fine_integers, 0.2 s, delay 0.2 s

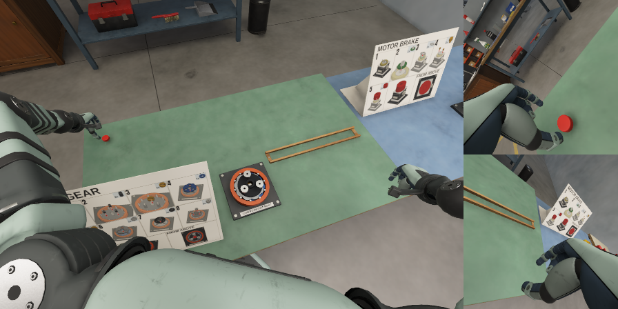R 421 -381 173, 1 0 -100, 98 -18 1, 20, tips 12 16 104, 13 62 105, 5 36 62, -8 34 55. L 484 627 61, 0 0 -100, -89 -46 0, 33, tips 12 -9 104, 13 -73 105, 5 -36 62, -8 -34 55. Base. Head 12 60. Camera 120 15 717, 49 10 -87, 21 -98 0
42076,-38061,17275,24027,20108,108,2017,1246,1649,10412,1274,6224,10510,547,3629,6196,-815,3395,5509,48386,62676,6093,26762,-16378,23,3297,1248,-911,10448,1289,-7312,10538,498,-3623,6209,-803,-3364,5497,0,0,0,2086,10477

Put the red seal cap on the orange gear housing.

42053,-38068,17278,24024,20103,107,2059,1257,1636,10414,1277,6146,10507,545,3621,6197,-813,3407,5490,48371,62646,6112,26764,-16387,22,2672,1239,-1191,10445,1288,-6806,10537,497,-3623,6198,-810,-3415,5481,-2,2,2,2069,10476
